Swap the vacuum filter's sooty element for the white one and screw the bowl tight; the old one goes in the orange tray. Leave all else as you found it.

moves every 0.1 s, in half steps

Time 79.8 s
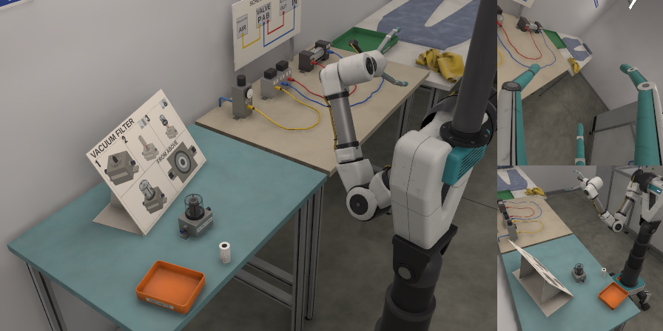C537 R605681627548529583586466462175t500404700i583548700m417548700e577735519

R500498496
R494500494498498502500t500506500i495497500m505497500e507502508
R481506491496496504500t500512500i490494500m510494500e513504515
R459514483491490509500t500512500i490494500m510494500e520506525
R432526475485484515500t500511500i491495500m509495500e507500515
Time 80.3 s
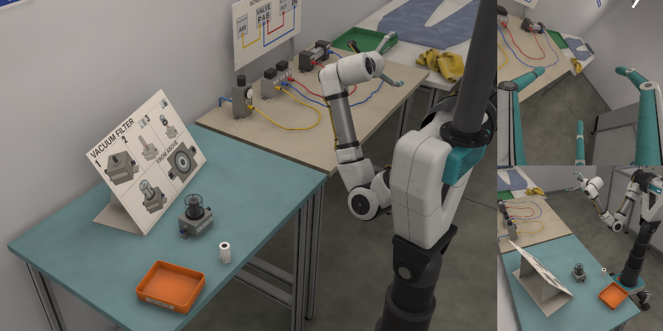C537 R603682626547531583587467463160t500414700i575543700m425543700e579736521

R409532467479480520500t500511500i490495500m510495500e479490494
R397536462478476522500t500511500i491495500m509495500e471486488
R390538456476474522500t500511500i491495500m509495500e469484484
R390538453475474520500t500511500i491494500m509494500e468484476
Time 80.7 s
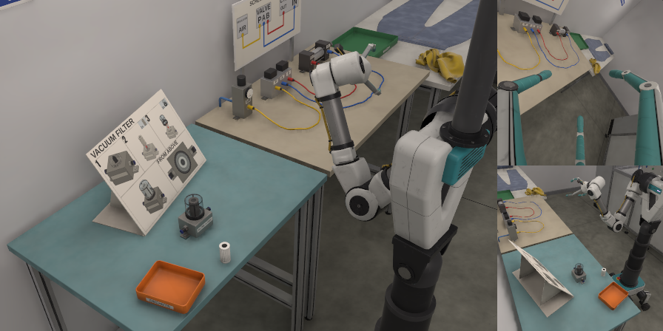C537 R587688622533544583594473477132t500428700i563537700m437537700e576734520

R390536451477474520500t500511500i491494500m509494500e463482467
R390534449477474518500t500511500i490494500m510494500e476488476
R389532447479474518500t500511500i490495500m510495500e478490476
R391530446479474516500t500511500i490495500m510495500e480490475
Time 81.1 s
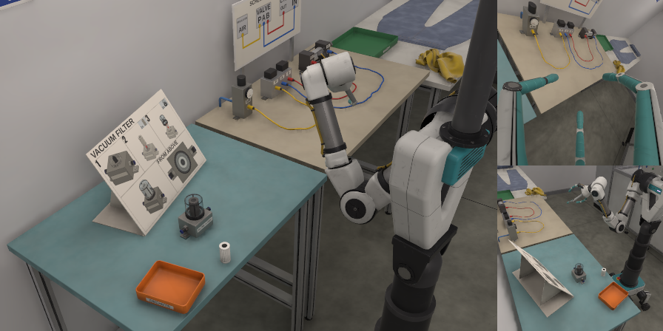C537 R567696613515558580598482495103t500443700i551529700m449529700e572732515

R391530442479474516500t500512500i490494500m510494500e484494481
R391528440481474516500t500510500i490494500m510494500e486492479
R393526438481474516500t500505500i496497500m504497500e493498487
R393526438483474513500t500502500i496498500m504498500e493496485
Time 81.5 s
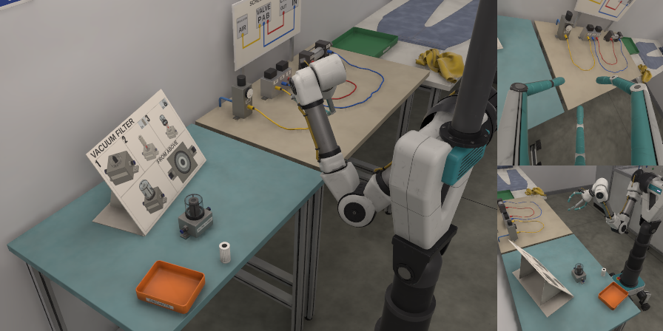C537 R547702604498567574599491511075t500457700i538522700m462522700e569731510

R393524436483474511500t500506499i493496499m507496499e491496485
R393526436483474511500t500501500i498499500m502499500e495498490
R392524434483474511500t500499500e493496491
R394524434485476509500e498498502
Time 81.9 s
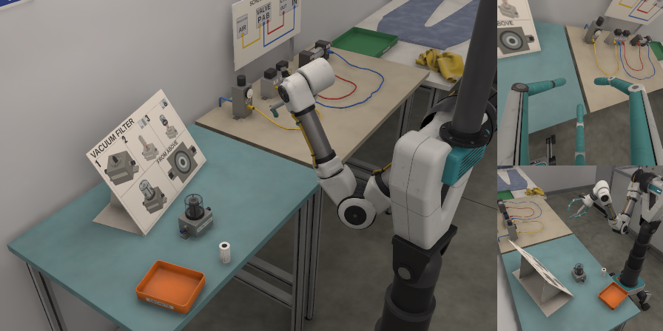C537 R527707593482573566597500526066t500460699i534520699m466520699e568731509

R394522432485476507500e499498510
R394522430485476507500e497496510
R394522430485476507500e495494514
R394522430484476505500e491492515
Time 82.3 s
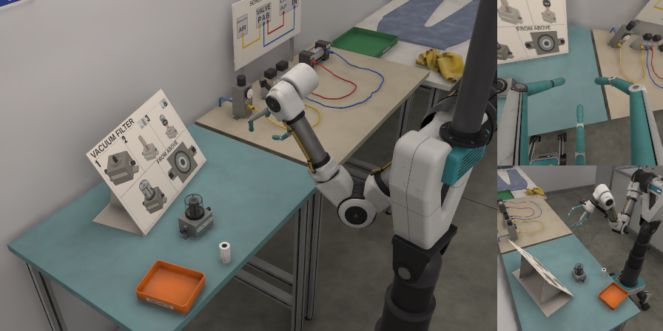C537 R506712580470578554591507540070t500459700i536521700m464521700e568730510

R396522428484476503500e490488523
R396524428484476501500e488484529
R396524428482476499500e487480543
R396526426482476497500e481474542
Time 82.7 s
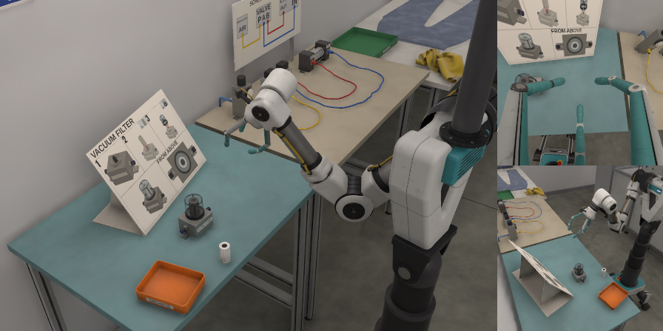C537 R487717567463583542585512551070t500459700i536521700m464521700e566728514

R396526426481476493500e474466548
R396528426479476490500e468458553
R398532426479476484500e461444561
R400536430476476480500e455428562
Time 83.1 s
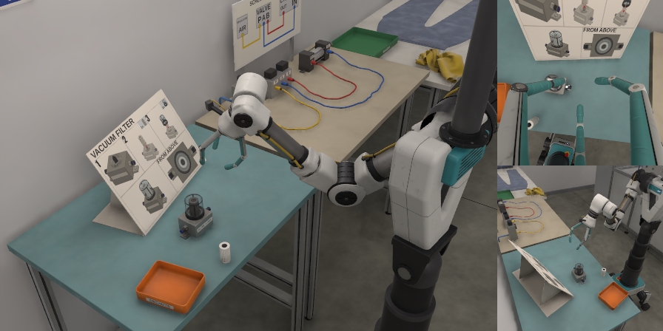C537 R469723554464589528578513561070t500459700i536521700m464521700e560721523

R409540439474478474500e448414558
R422540448473480468500e444404549
R441540461475484466500e443400537
R458536473479488466500e446400524
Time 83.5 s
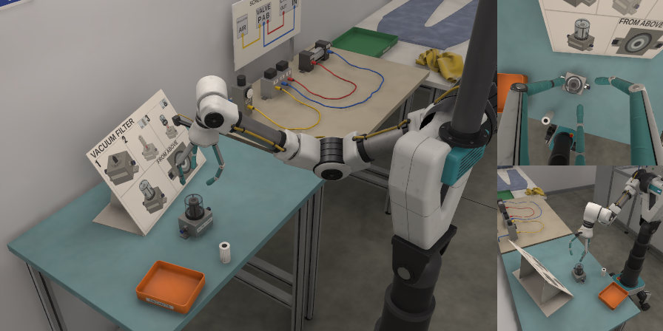C537 R456731544479597511573508568070t500459700i536521700m464521700e551705531

R473530484484492469500e455408516
R483526491486494473500e461416511
R492520495490496479500e471432508
R498512498493496487500e481452508
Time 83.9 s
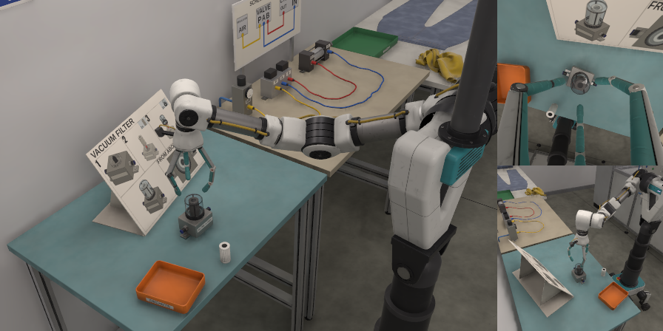C537 R453737542497600502571501570070t500459700i536521700m464521700e544691533

R500504500495498492500e490468505
R502500500
hold
hold
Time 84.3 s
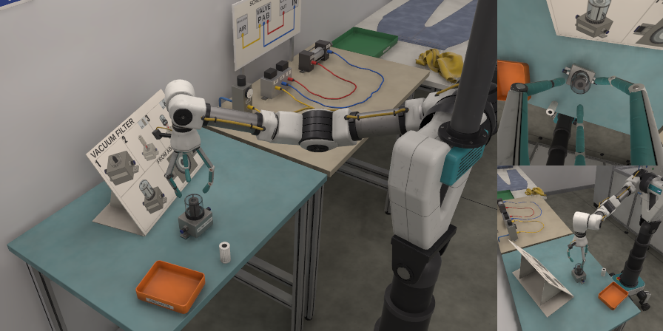C537 R453738542500600500571500571070t500459700i536521700m464521700e542687534

hold
hold
hold
R502496496
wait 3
R504510496500504500500t500501500i499500500m501500500e505500508
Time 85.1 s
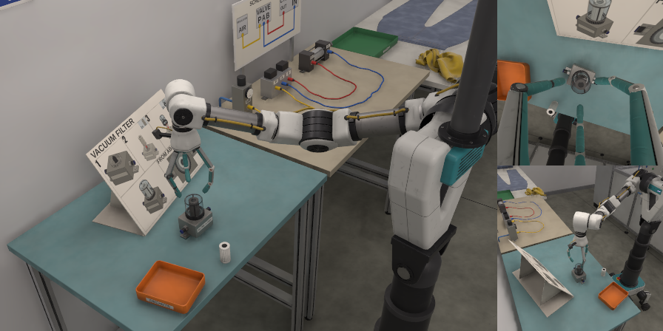C537 R453737542500600500571500571070t500459700i536521700m464521700e542687534

R506526496500508500500t500505499i493496499m507496499e509506513
R510550495502518500500t500502500i499499500m501499500e517524509
R512568495500524500500e516536501
R512574495500524500500e516538495
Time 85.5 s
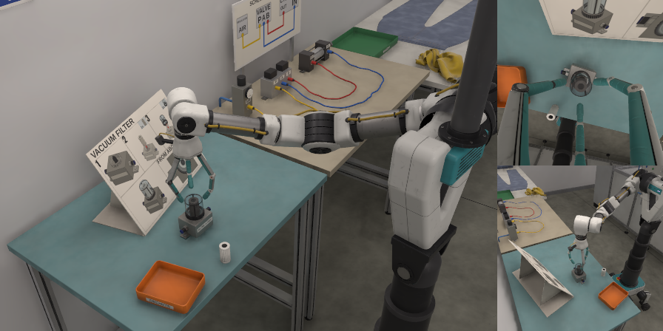C537 R454743541500600500575500566063t500461699i533519699m468519699e545691535

R508564497500522502500t500503500i497498500m503498500
R504548498500516502500t500505500i495498500m505498500
R502532496500512502500t500505500i495497500m505498500
R502516496t500505500i495497500m505497500
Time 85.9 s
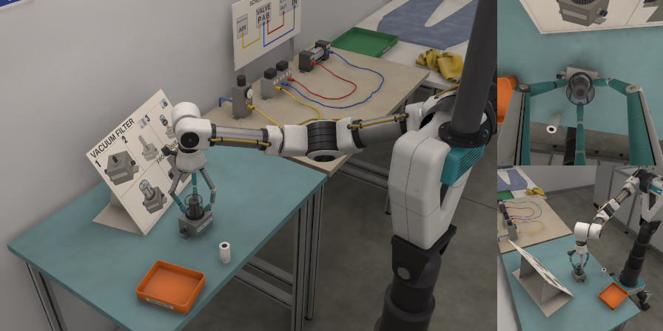C537 R455754541500600500582500557058t500465700i530518700m470518700e547696534

Rt500505500i495497500m505497500
Rt500505500i499500500m505497500
Rt500500499m505497500
Rt500499500m505497500
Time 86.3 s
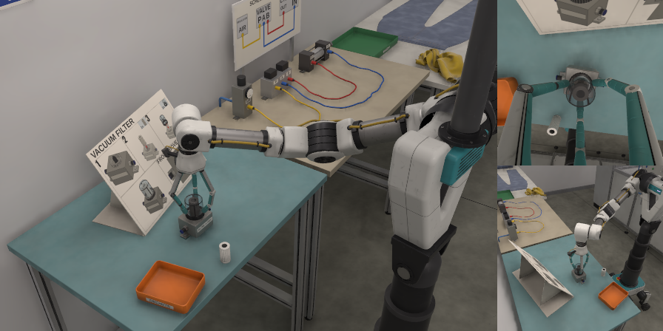C537 R455755541499600500583501555049t500468700i529517700m476514700e547696534

Rm505497500
Rt500505499i492495498m507496498
R500498498500492500500t500520495i475485492m524486491
R500498498502456500500t500532489i460477483m539478481
R500498498502414500500t500535488i455474480m543475478
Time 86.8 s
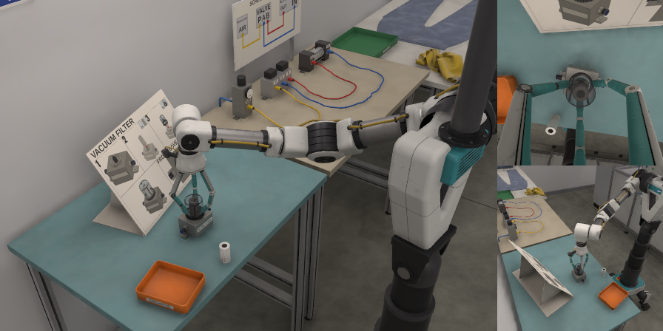C537 R455755541499600500580500560044t500470698i526518699m479511699e547696535

R502496498502382500500i457472480m544476477
R504496496500370498500i463467482m547481478e500474528
R504496494500366498500i466465482m548483478
R502496494500364500500m548482478
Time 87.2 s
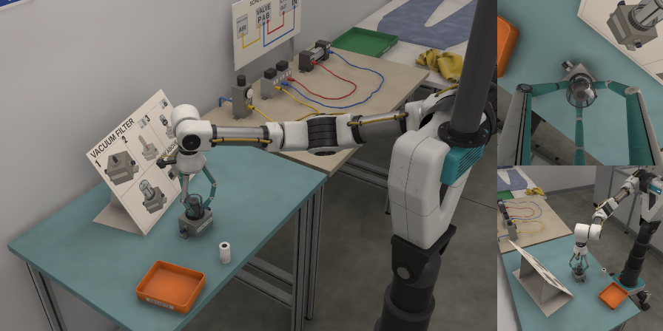C537 R456755542500600501521499598043t500471698i526519699m479512699e547693539

R500496494500364500500t500532489i460468480m546478477
R499496492498366500500
R499496490498366500500t500531490i457469480m544475477
R499496488498366500500e500474520
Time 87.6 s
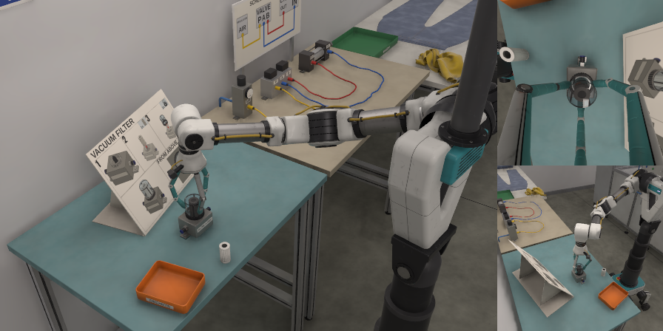C537 R456755542500600501446499584044t500472697i527518699m480514699e548690543

R501496488500366500500e496472520
R501496486500366498500m544476478
R503496486500364498500
R503496484498364498500
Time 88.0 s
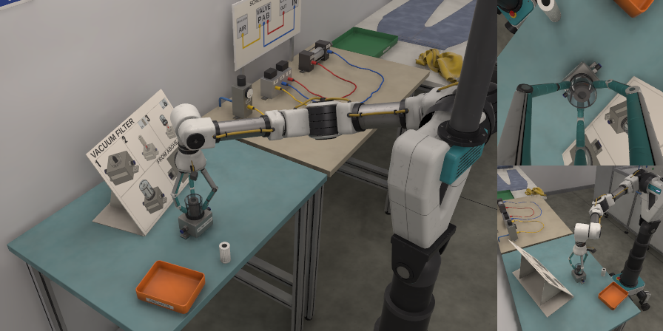C537 R455755543499600501402499521044t500473697i526520699m479514699e548686546

R505496484498364498500i459465479
R505496484500366498500
R507496483500366498500i461465480m547478477
R509496485500366498500e492476507
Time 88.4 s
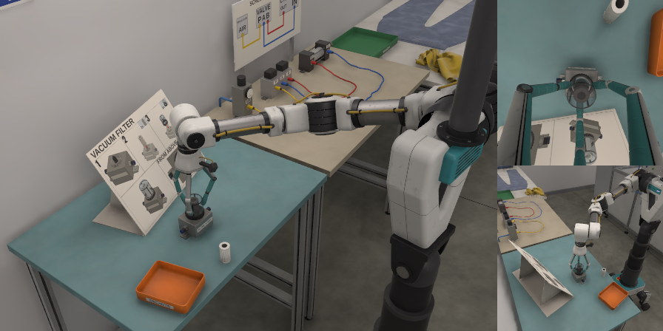C537 R454755543499600501416499446044t500473698i524520699m477513699e548683548

R509496485500366496500e496476504
R511496487500366498500i463465481m548480477e496480506
R511496487500366498500e496482502
R513496489500366498500t500533489i460472481m546476478e496484502
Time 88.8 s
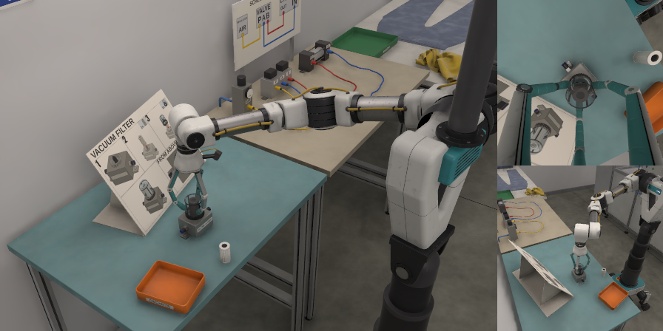C537 R454755542499600500469500405044t500471698i524518699m477512699e548679550

R513498491502366498500e494484500
R513498493502366498500e496486500
R512496495502366498500i465471483m548481478e496486500
R510496495500366498500i466471483m549483478e498486500
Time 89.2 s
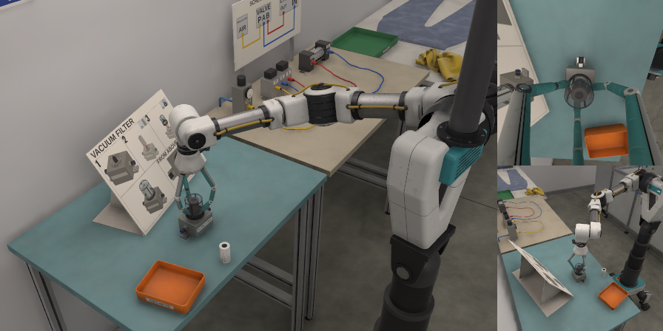C537 R454755541499600500554501416044t500469698i521519698m475507699e548677550

R510496497500366498500e496486500
R508496497500372498500t500527492i473478489m536485486
R508496497502406500500t500510498i490493497m512495497
R506498498500446500500t500499500i499501500m499500500
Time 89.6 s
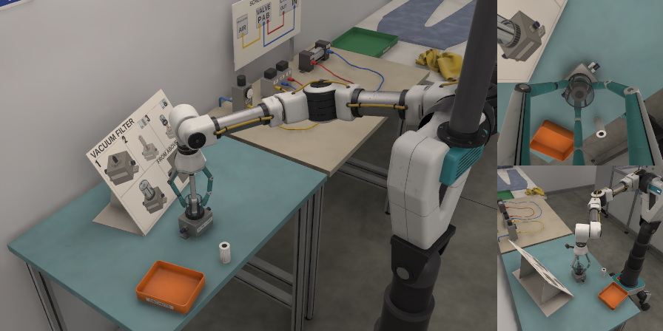C537 R455755541500600500597500474045t500468698i523518699m476508699e547675551

R506498498500478500500t500499500i499501500m498500500
Rt500499500i500502500m498501500
Rt500499500i501501500m498502500
Rt500496500i506503500m495505500
